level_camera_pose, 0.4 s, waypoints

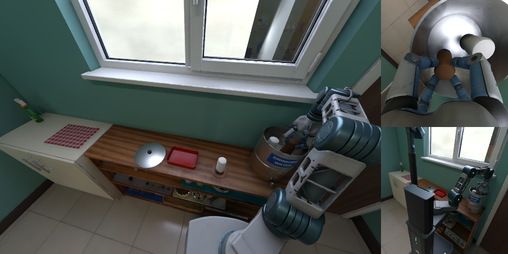R 545 506 441, 0 100 1, -1 -1 100, 43, tips 0 -31 156, 31 0 156, 0 31 156, -31 0 157. Base. Camera 768, 0 67 74, 100 0 0
R636627360500600501499499600043t500500500i500500500m500500500r500500500 B500500500

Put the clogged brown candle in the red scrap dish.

R636626360500600500426500567028t500520490i468500483m500467483r533500483
